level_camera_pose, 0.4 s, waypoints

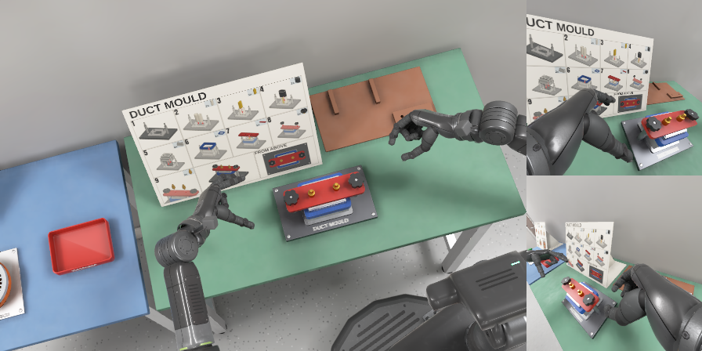R 165 1448 577, -62 67 -41, -56 -1 83, 17, tips 15 25 124, 15 69 125, 7 44 74, -10 41 66, -22 39 60. L -190 1500 480, 72 67 18, 24 0 -97, 96, tips 15 11 123, 24 -102 125, 6 -105 125, -10 -40 66, -21 -39 59. Base. Camera 1641, -9 94 34, 100 10 0
R541862394438567459444499583017t500500500i500500500m500500500r500500500l500500500 L453875370572567518524500403096t500500500i500500500m500500500r500500500l500500500 B500500500

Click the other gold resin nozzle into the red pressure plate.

R541863394438567459444500583016 Lt500499501i499499499r500499499 B500500501
